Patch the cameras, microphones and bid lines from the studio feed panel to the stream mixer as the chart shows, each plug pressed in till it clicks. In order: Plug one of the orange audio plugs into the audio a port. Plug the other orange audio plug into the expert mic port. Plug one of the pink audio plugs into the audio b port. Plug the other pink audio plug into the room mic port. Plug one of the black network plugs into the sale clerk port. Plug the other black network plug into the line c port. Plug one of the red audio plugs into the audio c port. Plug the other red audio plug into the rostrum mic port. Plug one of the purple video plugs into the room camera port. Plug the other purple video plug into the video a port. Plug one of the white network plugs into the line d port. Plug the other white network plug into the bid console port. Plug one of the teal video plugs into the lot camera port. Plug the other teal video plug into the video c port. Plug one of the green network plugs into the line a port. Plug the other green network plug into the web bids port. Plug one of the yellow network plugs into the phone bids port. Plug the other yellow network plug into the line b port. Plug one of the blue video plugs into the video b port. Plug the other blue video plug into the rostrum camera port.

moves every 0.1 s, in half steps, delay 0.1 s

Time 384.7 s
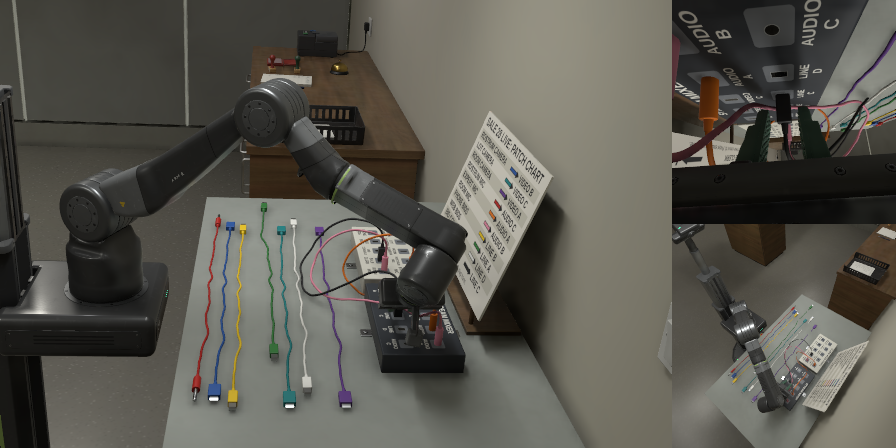C523 R538679585493568573400500491027e474587583

R497408466438500495495
R487416467434500494500
R469434465438502495500
R447458465444502495500
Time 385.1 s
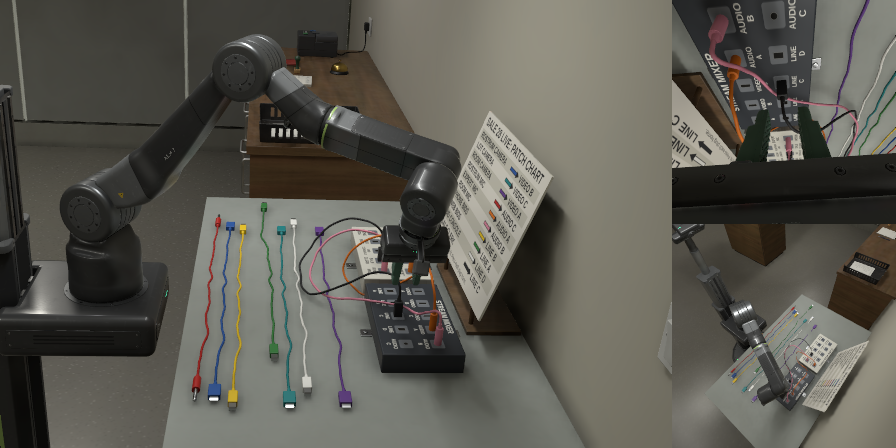C523 R537661577496592540400500491027e463570594

R425480465450502496500
R402504468454502496500
R388520468458504498500
R382528470462504499500
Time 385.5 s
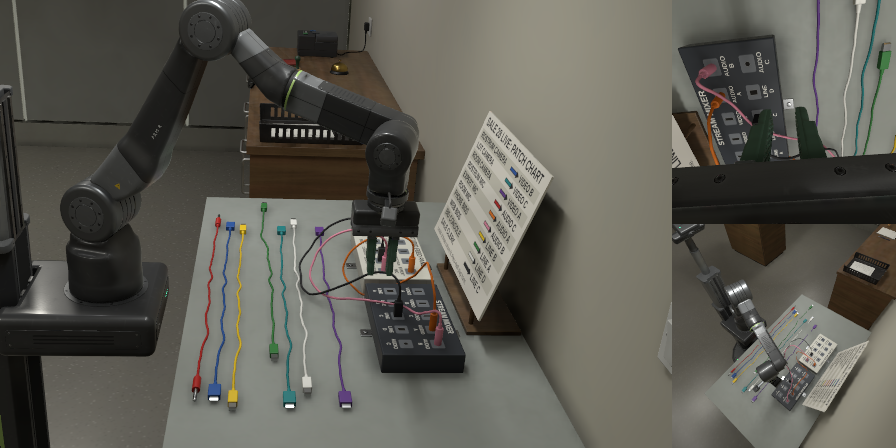C523 R522656569500600504400500493022e446556602

R380528470462502499500
R378528470462502499500
R378528472464504499500
R380526472464504499500
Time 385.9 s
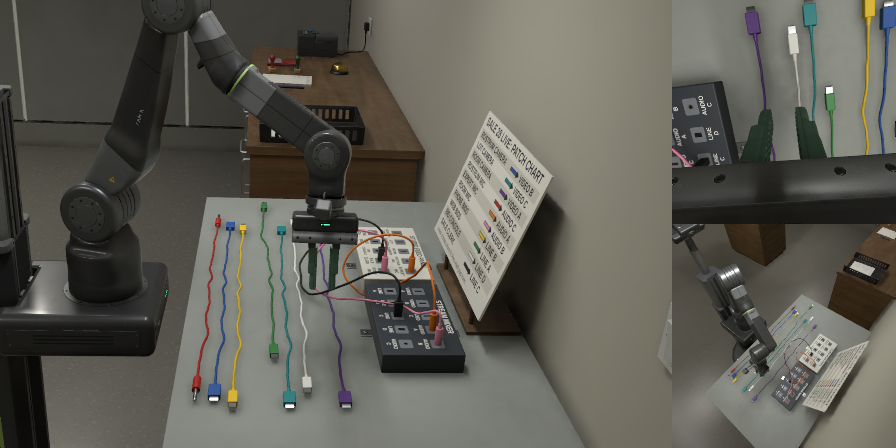C523 R497662563501597476400500496022e430548607

R380524470462504501500
R380524470462504501500
R382526470464504499500
R390528471466504499500
